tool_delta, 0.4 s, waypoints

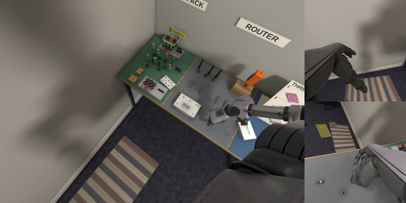R 377 865 197, 22 97 -8, -97 21 -13, 7, tips 15 31 108, 22 62 110, 5 43 74, -11 40 66, -27 38 59. L -243 692 -223, 1 96 30, 92 11 -37, 96, tips 15 12 123, 26 -105 124, 5 -106 125, -16 -106 122, -40 -102 103. Base. Camera 909, 0 93 36, 100 0 0

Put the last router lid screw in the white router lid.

R548450538493509448501i500500500m500500500r500500500l500500500 L500500500 B500500500
